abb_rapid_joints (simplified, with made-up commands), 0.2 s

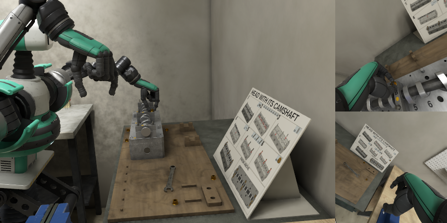R joints 115 87 -49 120 -81 108 -146, 347 -346 1215, 0 0 -100, 100 1 0, 30, tips 15 16 125, 15 78 126, 6 44 74, -10 40 66, -22 39 59. L joints 143 80 -122 132 67 -76 64, 462 279 1010, 4 2 -100, -98 -18 -4, 1, tips 16 -35 124, 16 -58 125, 7 -44 68, -9 -40 59, -21 -40 54. Torso joints 217. Base. Camera 466 -1036 1341, 5 97 -26, 100 -6 -5
T_ROB_R: MoveAbsJ [114.5,86.8,-48.7,119.7,-80.7,107.6,-146.5], v10, fine, tool0;
T_ROB_R: g_MoveTo 30.2;
T_ROB_R: Set_thumb [14.7,15.5,124.6];
T_ROB_R: Set_index [15.0,77.8,125.7];
T_ROB_R: Set_middle [6.2,43.7,73.9];
T_ROB_R: Set_ring [-9.8,40.2,65.8];
T_ROB_R: Set_little [-21.5,39.2,59.5];
T_ROB_L: MoveAbsJ [142.6,80.4,-121.8,132.4,67.4,-75.6,64.2], v10, fine, tool0;
T_ROB_L: g_MoveTo 0.8;
T_ROB_L: Set_thumb [15.7,-35.0,124.1];
T_ROB_L: Set_index [15.8,-57.8,125.4];
T_ROB_L: Set_middle [6.5,-43.8,67.9];
T_ROB_L: Set_ring [-9.5,-39.9,59.5];
T_ROB_L: Set_little [-21.1,-39.6,54.3];
Set_torso [217.0];
Set_base [0.0,0.0,0.0];

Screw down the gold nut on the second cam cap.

T_ROB_R: MoveAbsJ [114.5,86.8,-48.8,119.7,-80.9,107.6,-146.5], v10, fine, tool0;
T_ROB_R: g_MoveTo 30.4;
T_ROB_R: Set_thumb [14.7,15.6,124.6];
T_ROB_R: Set_middle [6.1,44.0,74.1];
T_ROB_R: Set_ring [-9.8,40.2,66.0];
T_ROB_R: Set_little [-21.4,39.3,59.5];
T_ROB_L: MoveAbsJ [140.6,87.6,-119.6,127.3,82.4,-62.2,25.7], v150, fine, tool0;
T_ROB_L: g_MoveTo 0.6;
T_ROB_L: Set_thumb [15.7,-47.2,120.0];
T_ROB_L: Set_index [17.8,-46.1,120.5];
T_ROB_L: Set_middle [6.5,-43.7,65.8];
T_ROB_L: Set_ring [-9.5,-40.5,57.7];
T_ROB_L: Set_little [-21.1,-40.6,52.6];
Set_base [0.0,-0.1,0.0];
